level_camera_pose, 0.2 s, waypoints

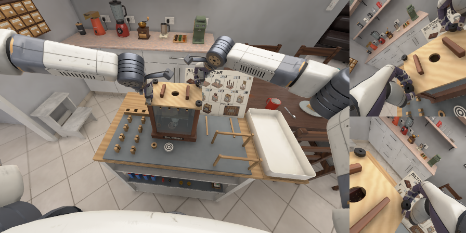R 117 384 539, 0 100 0, -16 0 99, 20, tips 13 29 124, 24 63 125, 7 64 125, -10 38 61, -22 42 51. L -112 384 426, 0 100 0, 8 0 -100, 19, tips 17 -29 124, 24 -63 125, 5 -64 125, -10 -37 62, -22 -42 51. Base. Head 6 50. Camera 693, 0 76 65, 100 0 0
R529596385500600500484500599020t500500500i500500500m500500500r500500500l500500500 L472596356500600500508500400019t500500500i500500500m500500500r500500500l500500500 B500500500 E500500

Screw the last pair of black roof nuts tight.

R529596385500600500504500600005t505517495i498491497m500492497r500501500 L472596357500600500495500400004t495480493i498508497m500509496
